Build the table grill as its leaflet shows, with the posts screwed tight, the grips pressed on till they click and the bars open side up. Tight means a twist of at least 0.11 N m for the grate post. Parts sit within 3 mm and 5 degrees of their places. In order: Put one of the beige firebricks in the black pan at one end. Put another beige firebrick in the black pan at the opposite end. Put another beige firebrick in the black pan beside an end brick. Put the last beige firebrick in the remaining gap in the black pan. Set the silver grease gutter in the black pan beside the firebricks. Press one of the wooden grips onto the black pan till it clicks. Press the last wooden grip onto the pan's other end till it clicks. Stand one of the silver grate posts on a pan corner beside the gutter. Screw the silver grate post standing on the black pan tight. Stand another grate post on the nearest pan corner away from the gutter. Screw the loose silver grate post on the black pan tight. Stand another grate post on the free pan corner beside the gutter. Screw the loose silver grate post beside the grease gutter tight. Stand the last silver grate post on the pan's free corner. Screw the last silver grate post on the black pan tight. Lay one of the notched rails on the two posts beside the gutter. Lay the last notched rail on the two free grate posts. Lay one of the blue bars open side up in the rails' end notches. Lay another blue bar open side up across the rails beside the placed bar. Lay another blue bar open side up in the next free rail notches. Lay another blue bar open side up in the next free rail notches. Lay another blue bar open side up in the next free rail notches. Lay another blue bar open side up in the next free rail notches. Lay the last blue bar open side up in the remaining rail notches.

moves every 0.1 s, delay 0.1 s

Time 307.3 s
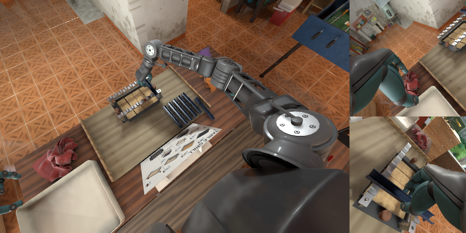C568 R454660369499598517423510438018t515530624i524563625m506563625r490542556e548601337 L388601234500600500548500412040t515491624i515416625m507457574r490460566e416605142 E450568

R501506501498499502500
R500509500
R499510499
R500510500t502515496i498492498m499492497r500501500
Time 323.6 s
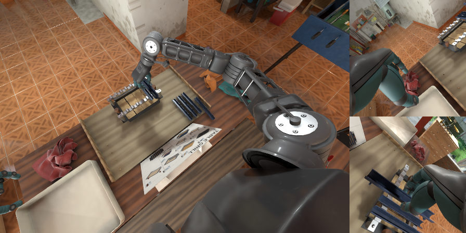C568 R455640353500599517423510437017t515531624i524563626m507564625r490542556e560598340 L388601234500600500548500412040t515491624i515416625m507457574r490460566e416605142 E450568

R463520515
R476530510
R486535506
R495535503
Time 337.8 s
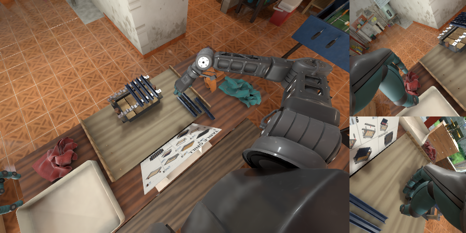C568 R511652349492597525423510437027t515526624i524568626m506568626r490540566e614592320 L388601234500600500548500412040t515491624i515416625m507457574r490460566e416605141 E450568

R521531500
R508536501
R500539500
R500541499
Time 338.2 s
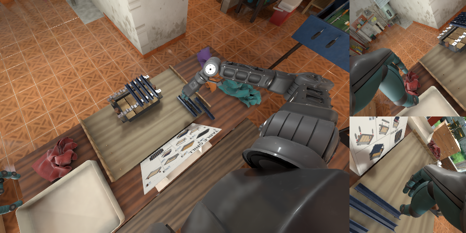C568 R518664349492597525423510437027t515526624i524568626m506568626r490540566e616597316 L388601234500600500548500412040t515491624i515416625m507457574r490460566e416605142 E450568

R500540500
R500539500
R500534500
R500528499
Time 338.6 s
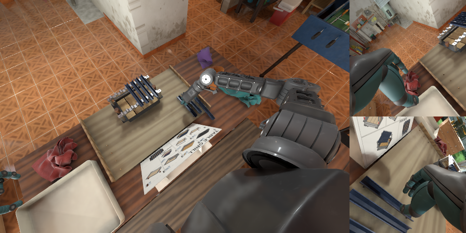C568 R518681349493597525423510437027t515526624i524568626m506568626r490540566e612604315 L388601234500600500548500412040t515491624i515416625m507457574r490460566e416605142 E450568

R500516500
hold
hold
hold
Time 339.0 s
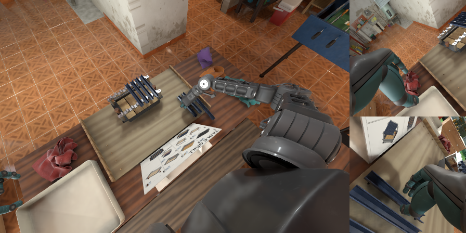C568 R518689348492597525423510437027t515526624i524568626m506568626r490540566e610608313 L388601234500600500548500412040t515491624i515416625m507457574r490460566e416605142 E450568

hold
Re499507494
Re498514487
Re497517486
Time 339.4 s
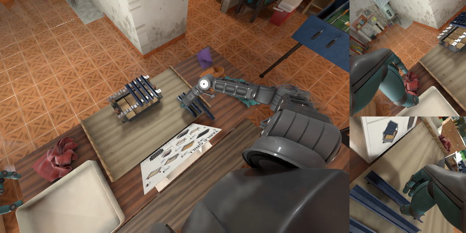C568 R518689348492597525423510437027t515526624i524568626m506568626r490540566e610612311 L388601234500600500548500412040t515491624i515416625m507457574r490460566e416605141 E450568

hold
hold
hold
hold
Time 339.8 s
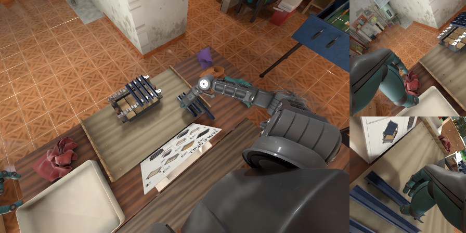C568 R518689348493597525423510437027t515526624i524568626m506568626r490540566e610614309 L388601234500600500548500412040t515491624i515416625m507457574r490460566e416605142 E450568

hold
R500506500
R500512500
R500514500
R500512500
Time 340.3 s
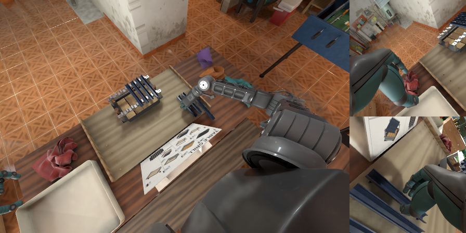C568 R518693349493597525423510437027t515526624i524568626m506568626r490540566e608616308 L388601234500600500548500412040t515491624i515416625m507457574r490460566e416605142 E450568

R500507500
hold
hold
Rt500504501i500494500m500494500
hold
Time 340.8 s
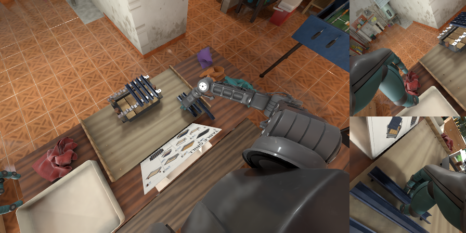C568 R518695349493597525423510437026t515526624i524568626m506568626r490540566e608617308 L388601234500600500548500412040t515491624i515416625m507457574r490460566e416605142 E450568

Rt500504500i500494499m500494499
Rt500504499m500498499
Rt501513496i499494498m500495497r500500499
Rt502521493i498491497m499492496r500500497
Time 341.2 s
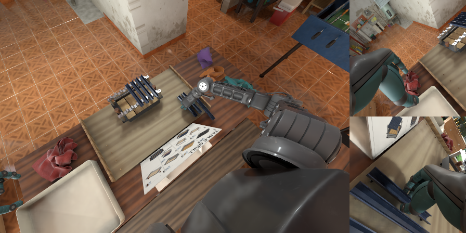C568 R518695349493597525423510437020t515528625i524563626m506563626r490540566e608617308 L388601234500600500548500412040t515491624i515416625m507457574r490460566e416605142 E450568

R500497500t502522493i498489497m499490496
R500484500t502521493i498488496r500500497
R500470500r500500497
R500460501m500490496
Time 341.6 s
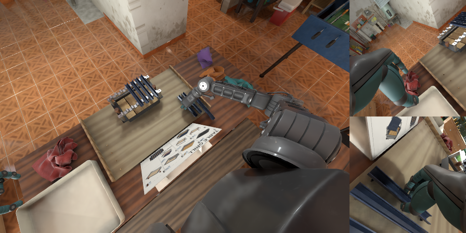C568 R518692348493597525423510438018t515530624i524563626m506563625r490540562e609615308 L388601234500600500548500412040t515491624i515416625m507457574r490460566e416605142 E450568

R500456500r500500497
R499454500
R499455500r500501497
R500455500
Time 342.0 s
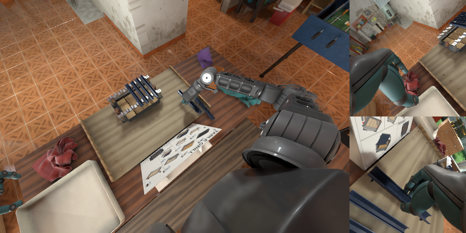C568 R518671349493596525423510437017t515530624i524563625m506563625r490541559e614605312 L388601234500600500548500412040t515491624i515416625m507457574r490460566e416605142 E450568

R500455500
R497455500r500501499
R493456501
R482461500
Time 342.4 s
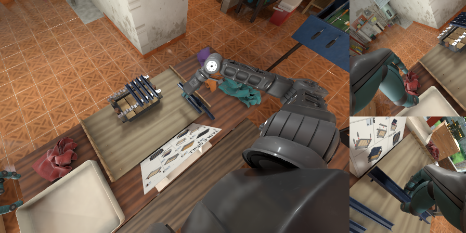C568 R517654348493597525423510437017t515530624i524563625m506563625r490542557e616601313 L388601234500600500548500412040t515491624i515416625m507457574r490460566e416605142 E450568

R471468500
R466480501
R467491501e479485525
R469497501500501500500e476504517
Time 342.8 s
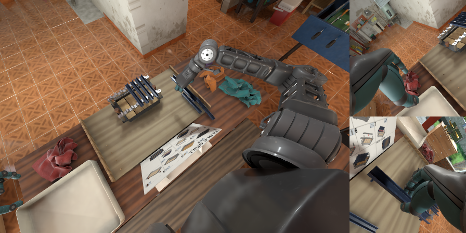C568 R507641348493597525423511437017t515530624i524563625m506563625r490542556e610593324 L388601234500600500548500412040t515491624i515416625m507457574r490460566e416605142 E450568

R464499501e466531509
R457499500e455543505
R451499499e449536506
R448499500
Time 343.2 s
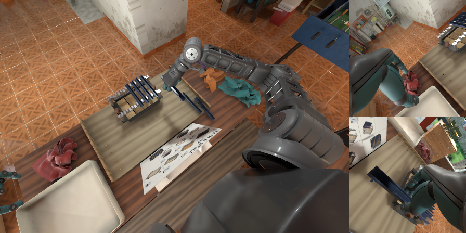C568 R491640348493597525422511438017t515530624i524563625m506563625r490542556e595603329 L388601234500600500548500412040t515491624i515416625m507457574r490460566e416605142 E450568

R447498501
R446498500
R446499500
R446499500
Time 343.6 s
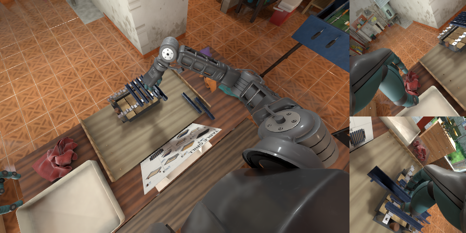C568 R468640348494597525422511438017t515530624i524563625m506563625r490542556e570612331 L388601234500600500548500412040t515491624i515416625m507457574r490460566e416605142 E450568

R446499500
R446500500
R449505501
R454513501
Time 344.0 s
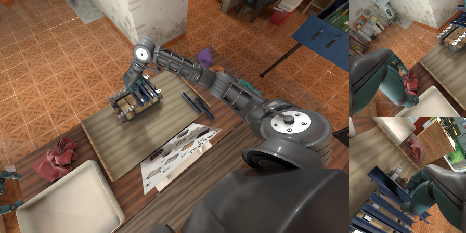C568 R444640348494597525422511438017t515530624i524563625m506563625r490542556e546612330 L388601234500600500548500412040t515491624i515416625m507457574r490460566e416605142 E450568

R464523500
R478532500
R490536501
R497534501
